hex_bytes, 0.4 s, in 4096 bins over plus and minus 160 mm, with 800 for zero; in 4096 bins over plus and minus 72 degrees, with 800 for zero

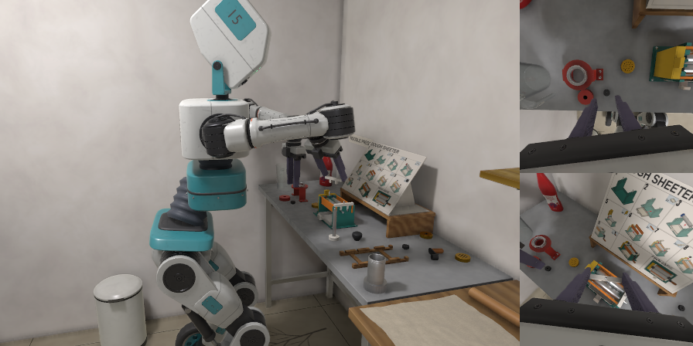R 278 358 1383, 40 84 38, 69 0 -72, 74. L 140 440 1574, 0 100 0, 41 0 -91, 43. Base. Camera 536, 0 24 97, 100 1 0

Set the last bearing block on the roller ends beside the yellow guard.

8CD73A8D79818005D57F78077F78B4800800800AA1800800800
